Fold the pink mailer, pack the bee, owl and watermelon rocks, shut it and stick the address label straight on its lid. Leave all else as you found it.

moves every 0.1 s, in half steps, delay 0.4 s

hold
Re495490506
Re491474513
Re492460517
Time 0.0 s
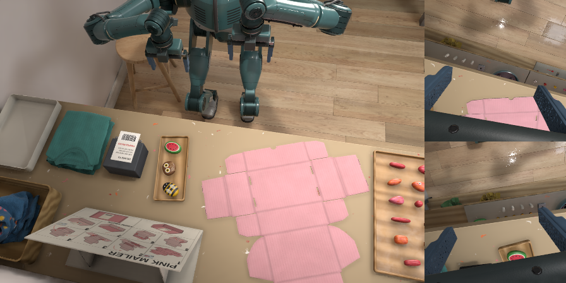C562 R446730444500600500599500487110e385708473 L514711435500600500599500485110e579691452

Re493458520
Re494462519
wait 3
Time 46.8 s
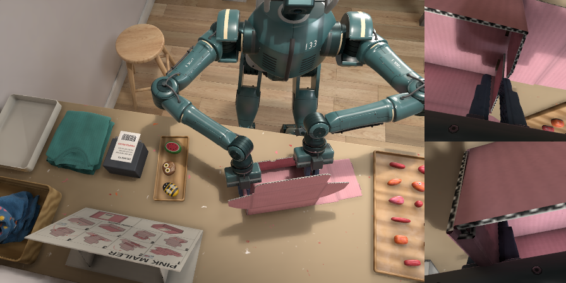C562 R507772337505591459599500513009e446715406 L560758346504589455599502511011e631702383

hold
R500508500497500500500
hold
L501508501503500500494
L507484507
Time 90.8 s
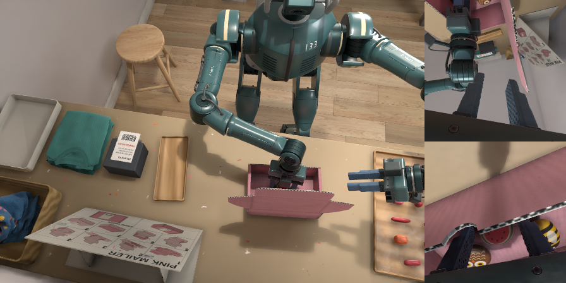C562 R539773344495598482597500475057e476715392 L570707325409539514471466410030e641699388

hold
hold
L500500500500500500500
hold
R500502500 L497500500500500500497
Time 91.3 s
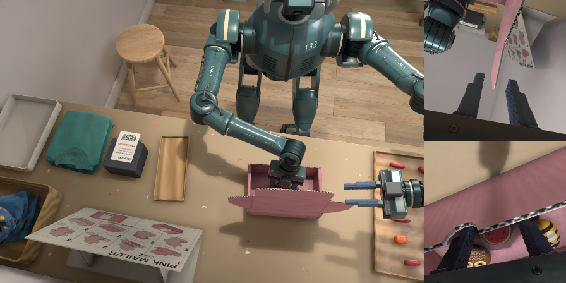C562 R539773344495598482597500475057e476715392 L567705318404526511489500401030e636702385

R500506500 L479506502
R500512500 L456512506
R500516500 L448514507
R500520500 L452514505501500499473
L469510502
R499522501
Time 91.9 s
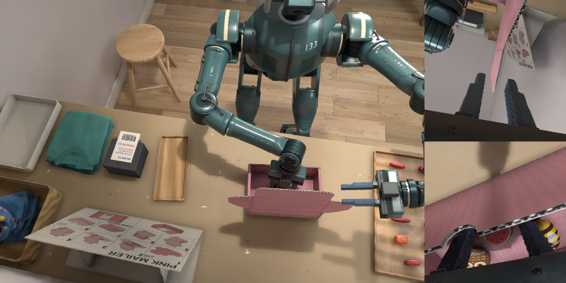C562 R539774344495598481597500475057e476715392 L562706319404526511489500401027e635702385

hold
hold
hold
L503502500500502500500
L503502500494502500500
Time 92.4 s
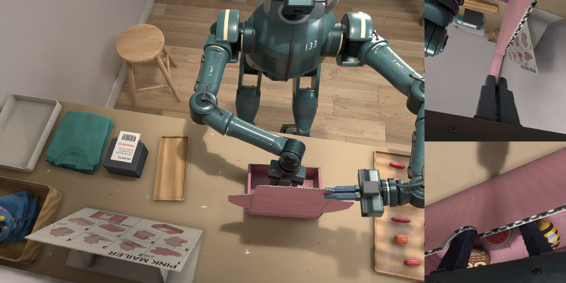C562 R539774344495598481597500475057e476715392 L555708320404526511489500401002e634702384

L503502503486502501500
L503502508465502503500
L504504517445502504500
L504508520434502505500
L504512520427504507500e552522526
L504516517421504507500e546528523
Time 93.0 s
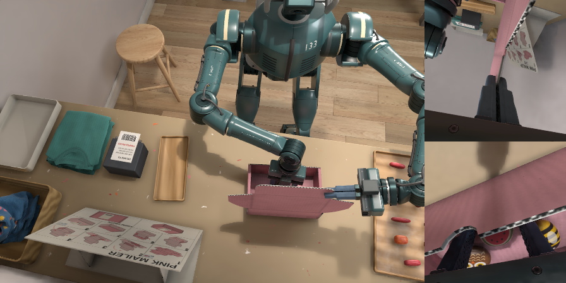C562 R539774344495598481597500475057e476715392 L555708321404526508490492401002e638702386

L504520517421504507500
L504524514421504507500
L503526511421504507500
L502528510421506507500
L502530507422506505500
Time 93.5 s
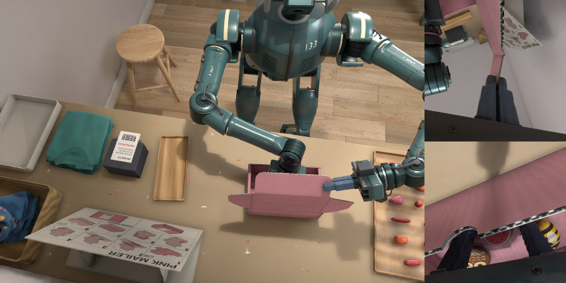C562 R539774344495598481597500475057e476715392 L555710326402520492493433426002e653709393

L501530501424504504500
L501530499427504504500
L500528494429504504500
L500526492435502503500
L500518494460502502500
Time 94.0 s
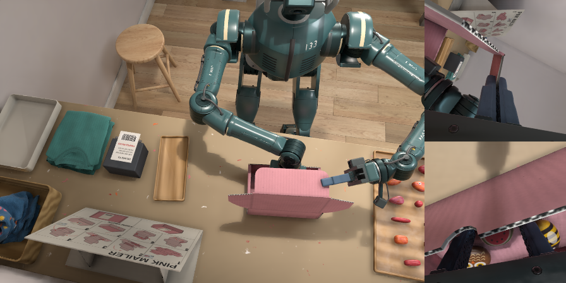C562 R539774344495598481597500475057e476715392 L556716330401501484500400491002e658726396

hold
hold
hold
L501500499521502498534
L501492501542502495500
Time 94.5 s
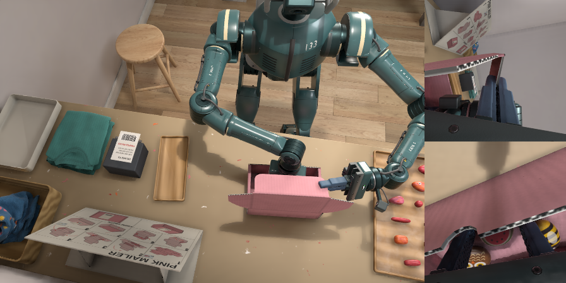C562 R539774344495598481597500475057e476715392 L556721329402488487505409542002e654738396

L501486501555500493500e517442502
R499516501 L506484500558500493500e517440505
R500486503 L530486503544500496500e523458516
R500452508 L551492506522502496500e527472521
R503422508 L545494503491510486500e512482511
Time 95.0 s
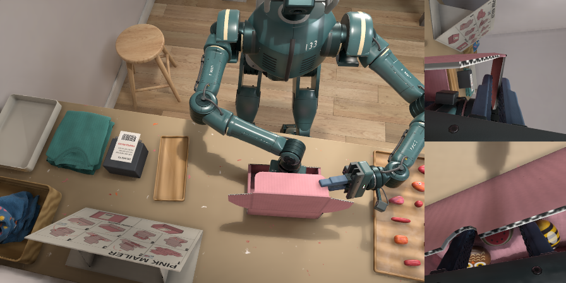C562 R539774344495598481597500475057e476715392 L556719329401494486503402522019e657731396

R500416508 L527496497462518476500e488484486
R500416506 L515498492449524473500e476478476
R495422506501504499473 L514498491448524471500
R466432507505522491500 L515496492448524471500
R431446508511544485500 L515496492448524471500
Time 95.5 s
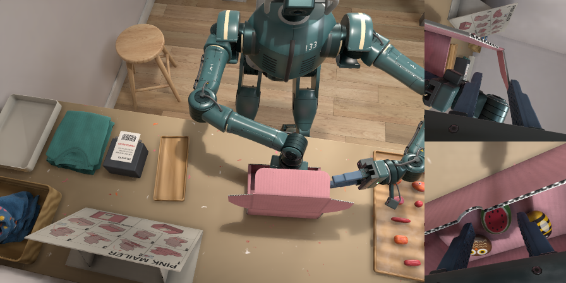C562 R539762346495598481597500475057e476708393 L565716330401506489493400504036e660723398

R415456507513552482500 L514498491448522471500
R414454509515554481500 L514498491448522471500
R417454508513552482500e436486532 L514498491449524473500
R415454507513552482500 L514498491450524471494
R417454506513554482500 L516500488455526470500
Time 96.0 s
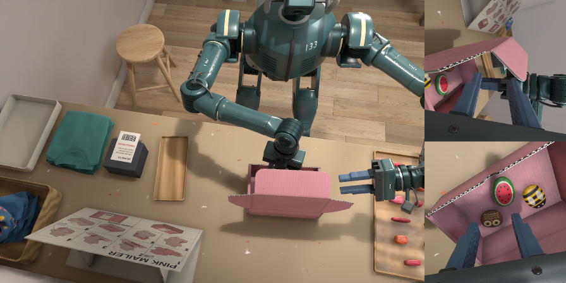C562 R529743348499599487589495454034e466702397 L569716328405530502476420555036e653716392

R419454503513554482500 L515502487461528465500
R429458487513552482500 L515502484468532458500
R442462469513552482500 L516502482474534455500
R460468443513552482500 L516506479478534453500
R475472423512550484500 L516508479478534453500
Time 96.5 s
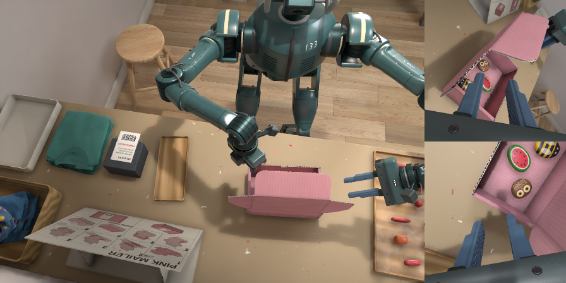C562 R506730350513599496553489416030e450699407 L573715325417556503478462590030e645708388

R488480427509540487500 L512506484481528461500
R494486438507530490500 L509504487486522468500
R498490442504526493500 L509504487486520471500
R501494455504520496500 L505502491489514479500
L503500497495506490500
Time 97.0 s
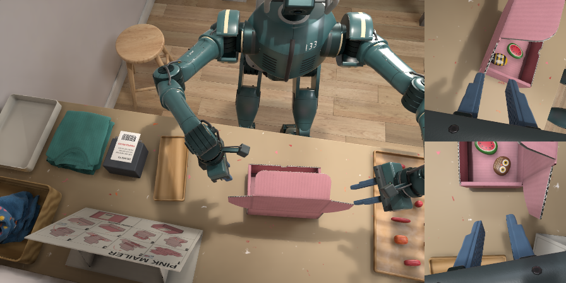C562 R493720337529596498506496400030e457697403 L577717320449585507499491600030e624696383

L501500499
R499500499
hold
hold
R510520492 L496522499
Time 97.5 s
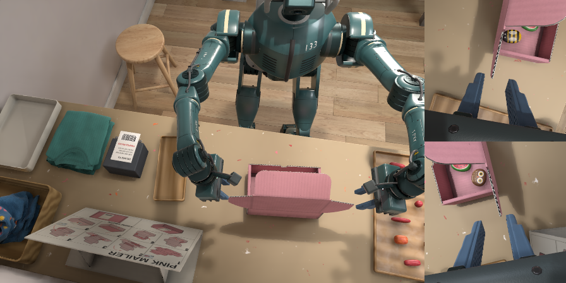C562 R493718326534594497489501401030e470694398 L579717317466594504511500599030e617693383

R519542488 L490544499
R524554489500498500500 L486556498
R518550495500498500470 L483550501500500500470
R508530500 L487530502
R503510500 L496510502
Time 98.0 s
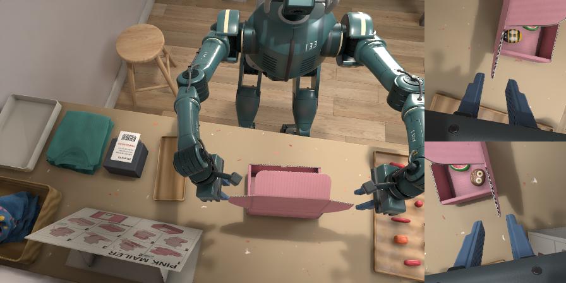C562 R494721325534594496489500401030e470697397 L578720317466594504511500599030e619696382

hold
hold
hold
R501500501500502500500 L500500500500498500500
R502500504499510499500 L500500506500490500500
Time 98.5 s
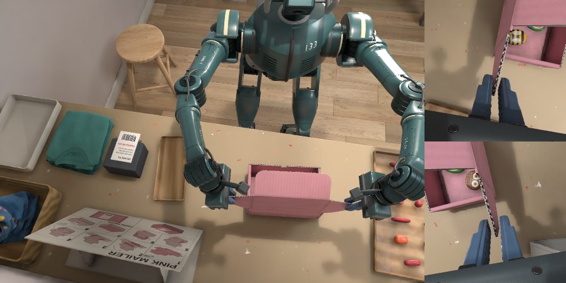C562 R497730324534594497490500401005e468701397 L575729317466594504511500599003e622699381

R502500510499522499500 L499500510500478500500
R505500518500542500500 L498500520500458500500e555488520
R510500525500560500500 L496500529500442500500
R514500529499568499500e438492536 L490500532501434501500
R518500527499568499500e456484531 L486500530501432501500
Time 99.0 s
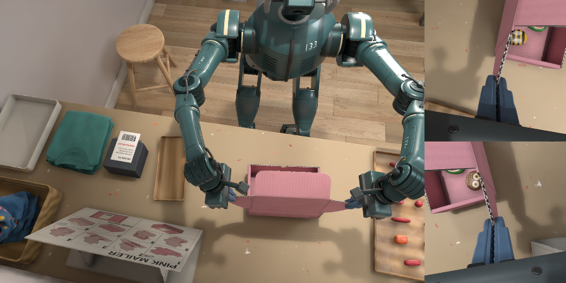C562 R497730325534594495484500401002e463701399 L575729318466594501505500600002e626699383

R523500526499568499500 L483500531500432500500
R524502524497568500500 L480500531499432501500
R527502521496568499500 L476502527497432503500
R529502518496568499500 L473502524497434503500
R530502514497566497500 L471500520497434503500
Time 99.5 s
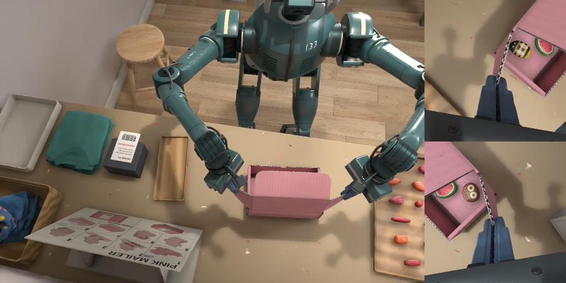C562 R500730332525594476432499426002e449699408 L573729326470594481450501586002e640694390

R532502513496566496500 L470502519496434504500
R533504511491566498500 L470504516493434507500
R530506511487560496500e534472493 L471506517488440508500e463468502
R524514519476544497500e511480502 L480514522476456508500
R514522526463524499500 L490522529465476509500
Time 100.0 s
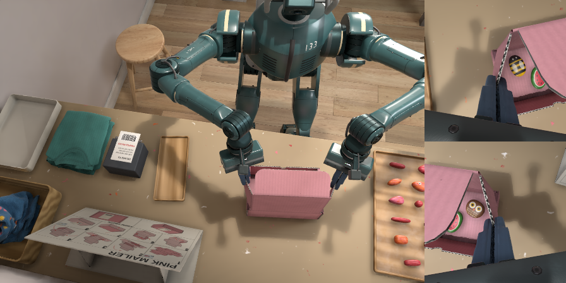C562 R508730337506592462402499482002e451693408 L567730332487592464408502538002e637686391

R507532531453510504500 L499530534455492508500
R502540534451502507500 L503538535451500504500
R499544531451498510500 L505542534449504503500
R497544524452494511500 L504542528452506502500
R497542519458494511500 L504540522459508501500
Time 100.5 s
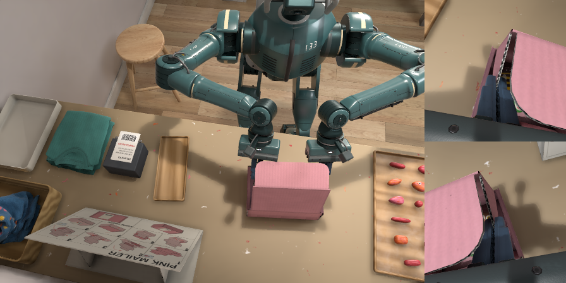C562 R514734342490580441403504522002e452690409 L562734338498580440400497499002e635680394

R496534513465496509500e510524482 L502532515466508499500
R499520507481498507500 L500520508480506501500
R500506500493500505500 L499506504
hold
hold
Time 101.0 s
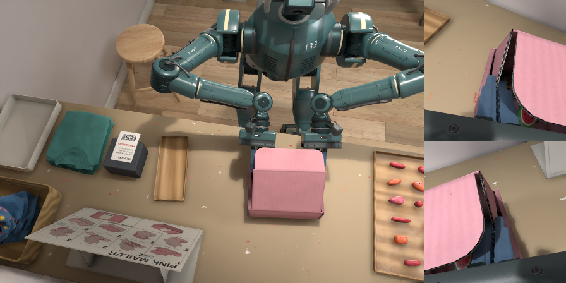C562 R514746350489546412401506515002e450696408 L563745345494546411400496505002e633686390

L500500500500500500500
hold
hold
hold
L500500500500500500500
hold
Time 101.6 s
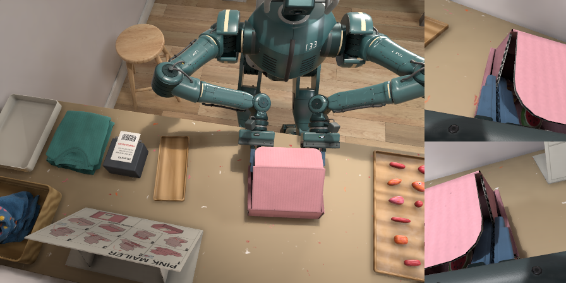C562 R514747350489541409401505514002e451697407 L564747346494540409400497505002e632687389

hold
hold
L500500500500500500513
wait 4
L502494515508514500500
R499500499 L506482541519530493500
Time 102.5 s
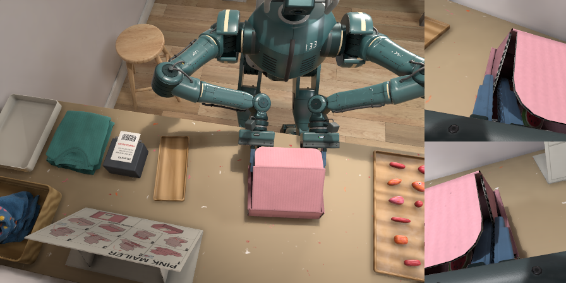C562 R514747350489541409401505514002e451697407 L564747346494540409400498505015e632687389

L530476535525538490500
L560484505525544490500e640504605
L566488487525548490540e622512610
L539482487524546489540e565494580
L509476490521542486540
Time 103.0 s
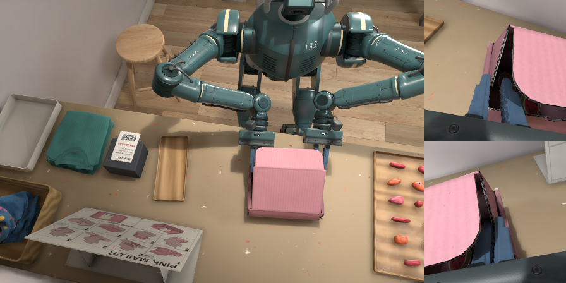C562 R514747350489541409401504514002e451697407 L565744351483549415402500520015e646684398

L502476489520540483540e501480517
L505478488520538483540e503508497
L504480490520540483539e503526481
L505480491523544480500e490522467
L505474488527550479500
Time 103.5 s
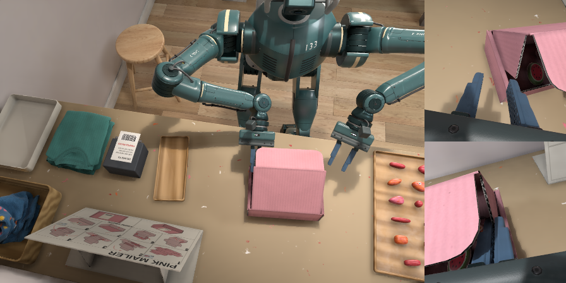C562 R514747350489541409401504514002e451697407 L576739349460569440418503557042e663682415

L501474490529556477500
L497476492530558476500
L484478491530556476500
L466478490529554477500
L440486495527550479500
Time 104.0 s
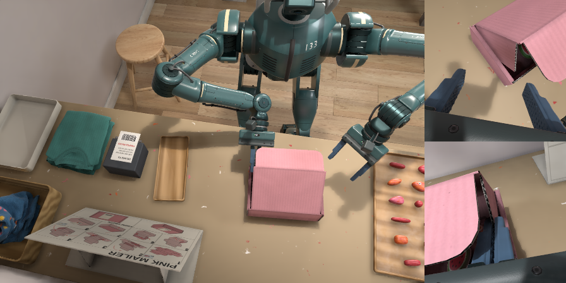C562 R514747350489541409401504514002e451697407 L577732346456586476450498586085e657686406

L419498500525544482500e360494446
L415518507518534486500e376502461
L428538514511524488500
L458536511507514493500
L486516504503506497500
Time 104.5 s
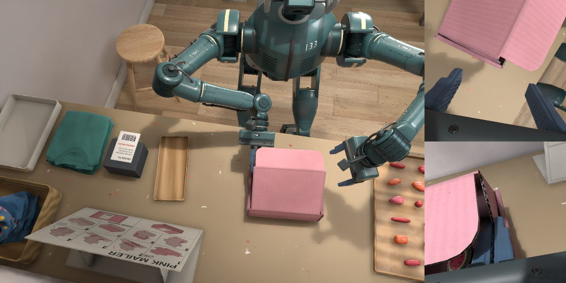C562 R514747350489541409401504514002e451697407 L567727344475595520496479598085e626684388

L497508503
hold
R503498500500500500511
hold
hold
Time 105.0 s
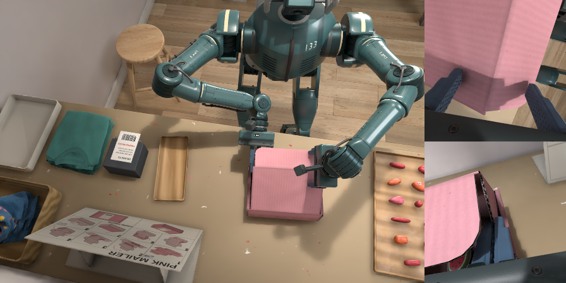C562 R514747350488541409401504514002e451697407 L554732346486594530510471595085e613686385

hold
R500500500501498501500
R496492513509490505500
R492484533519478506487
R484494523526470504500 L499502499
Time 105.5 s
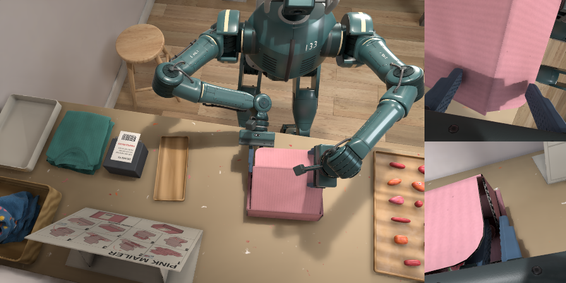C562 R514747350488541409401504515013e451697407 L554733347486594530510471595085e613686385

R474514496529466504500 L497504494500502500500
R478532486520474502500e454510542 L497504492
R490540491e482516511 L498502490501502501497
R497542497e500520492 L501504493493502502500
R500534500 L501510499485500502492
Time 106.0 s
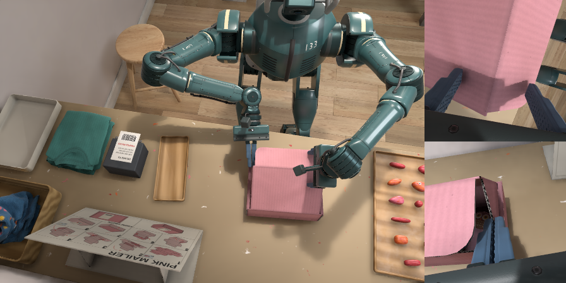C562 R511747354505556417400499493000e439695419 L554733346486594530511471595085e612687385

R500524503 L501514501473500503500
R500524503 L501520499465500503491
L500518494459500503500
L500518492458500505489
L498516487459500506500
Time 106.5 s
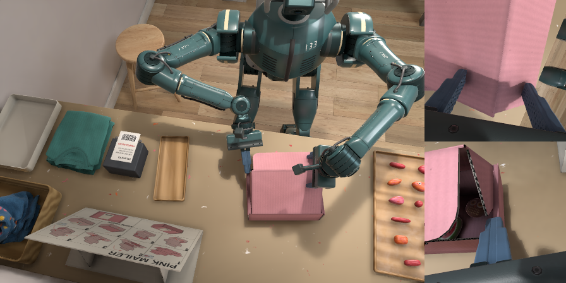C562 R510753352509556418401499488000e437698419 L553735345485597520513482598075e616685386

L498514487461500505493e528474525
L499514489465500503500
L498514493472500501500
L500512494483500501500
hold
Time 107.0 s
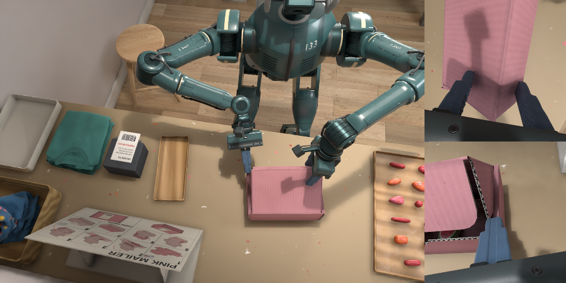C562 R510753352509556418401500488000e436698419 L553739344480596481512522597052e628678393

L501508496500500500500
hold
hold
R497510503
R492492506
